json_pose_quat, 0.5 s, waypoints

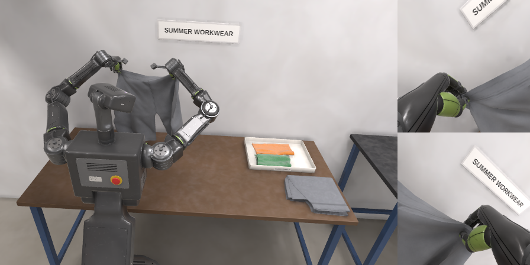R 614 -214 545, 43 -1 -90, 90 -1 43, 0, tips 15 46 120, 16 61 125, 3 58 124, -13 54 121, -28 56 109. L 626 101 559, 43 -2 -90, -90 2 -43, 0, tips 20 -50 120, 22 -60 127, 4 -50 123, -12 -50 121, -27 -52 110. Base. Camera -963 -369 1154, 85 0 -52, 3 -100 5
{"right": {"position": [0.614, -0.214, 0.545], "rotation": [0.159, 0.694, 0.684, 0.155], "gripper": 0.000, "thumb": [0.015, 0.046, 0.120], "index": [0.016, 0.061, 0.125], "middle": [0.003, 0.058, 0.124], "ring": [-0.013, 0.054, 0.121], "little": [-0.028, 0.056, 0.109]}, "left": {"position": [0.626, 0.101, 0.559], "rotation": [0.150, -0.681, 0.698, -0.160], "gripper": 0.000, "thumb": [0.020, -0.050, 0.120], "index": [0.022, -0.060, 0.127], "middle": [0.004, -0.050, 0.123], "ring": [-0.012, -0.050, 0.121], "little": [-0.027, -0.052, 0.110]}, "base": [0.000, 0.000, 0.000]}

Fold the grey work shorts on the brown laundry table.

{"right": {"position": [0.639, -0.244, 0.541], "rotation": [0.173, 0.672, 0.696, 0.182], "thumb": [0.020, 0.073, 0.104], "index": [0.019, 0.038, 0.116], "middle": [0.004, 0.049, 0.120], "little": [-0.028, 0.057, 0.109]}, "left": {"position": [0.650, 0.072, 0.551], "rotation": [0.170, -0.677, 0.694, -0.179], "thumb": [0.020, -0.076, 0.103], "index": [0.020, -0.033, 0.115], "middle": [0.005, -0.045, 0.120]}}
